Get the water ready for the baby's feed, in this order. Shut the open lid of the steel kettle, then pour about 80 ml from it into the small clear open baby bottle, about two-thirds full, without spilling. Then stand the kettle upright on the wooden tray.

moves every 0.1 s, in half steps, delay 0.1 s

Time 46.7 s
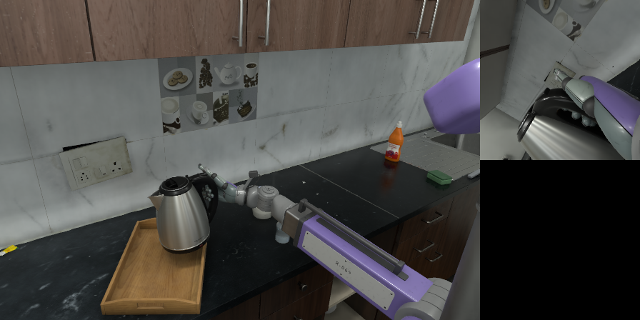C524 R465629481413490451451501587000t565595580i521541583m505534573r489530565l472538569e541639464

R440544469494500506500
R459538477495500506500
R477528486
R494512494
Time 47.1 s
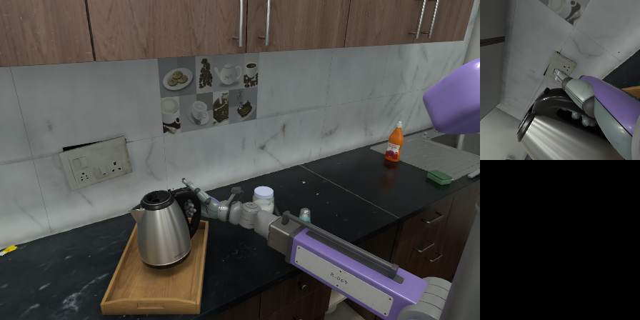C524 R454638476414486451451502587000t565595580i521541582m505534573r489530565l472538569e530648459

hold
hold
R502494499
R502494499495500504500
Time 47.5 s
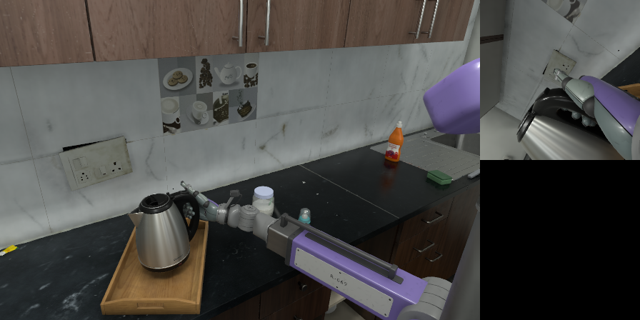C524 R453640475414487451451501587000t565595580i521541582m505534573r489530565l472538569e529650459

hold
R503494497497500505500
R503494497497500505500
R502492499
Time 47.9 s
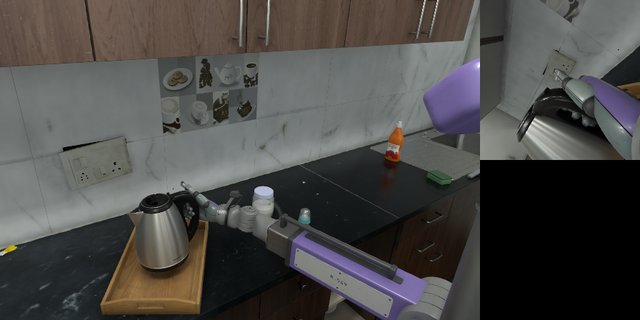C524 R453640475414485451451502587000t565595580i521541582m505534573r489530565l472538569e529650459

R502492499
hold
R504494499497500503500
R504492499
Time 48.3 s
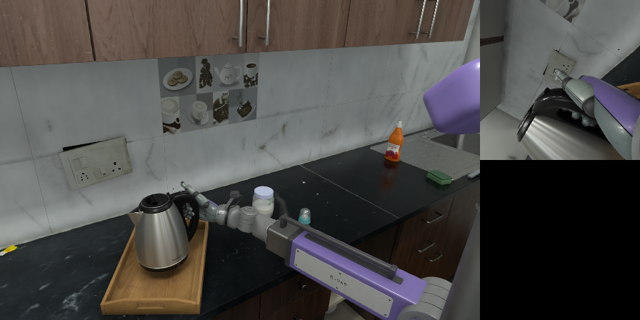C524 R453640475414485451451502587000t565595580i521541582m505534573r489530565l472538569e529651459

R504490499
hold
hold
hold
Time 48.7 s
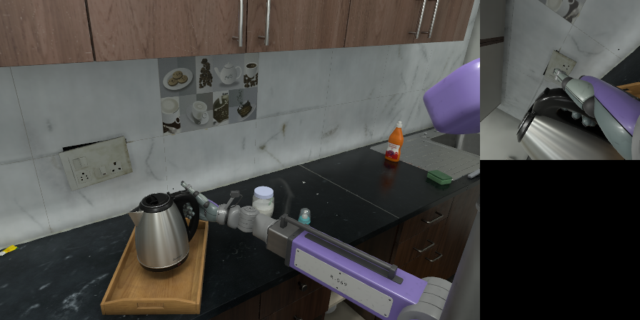C524 R453639475414484451451502587000t565595580i521541582m505534573r489530565l472538569e529650459

R501510504496500508500
R500526506493500511500
R498528507495500510500
R499520504496500508500
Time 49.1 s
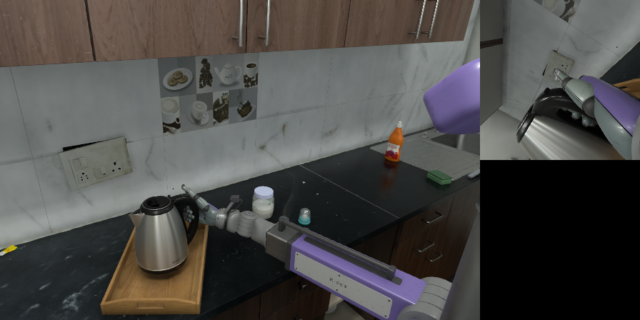C524 R453643476415481452450502587000t565595580i521541582m505534572r489530565l472538569e528655459

R501514502
R502510499
R502508499497500503500
R502508499
